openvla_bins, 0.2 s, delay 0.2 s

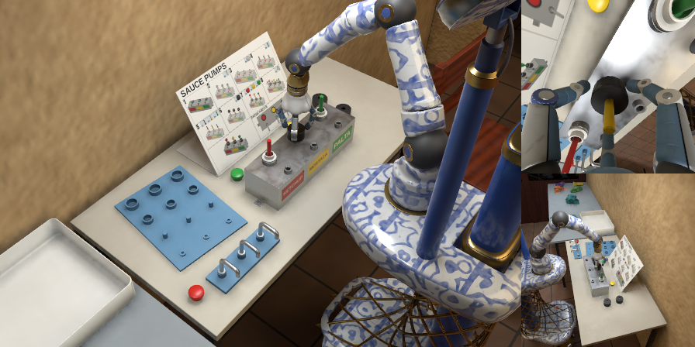R 107 -136 1818, 1 69 73, 80 43 -42, 60, tips 0 -38 146, 33 19 146, -33 19 146. Base. Camera 2153, -1 -69 -72

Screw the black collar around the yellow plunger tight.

128 128 128 128 131 131 90 128 130 128 126 127 128 126 129 128 128 128 128
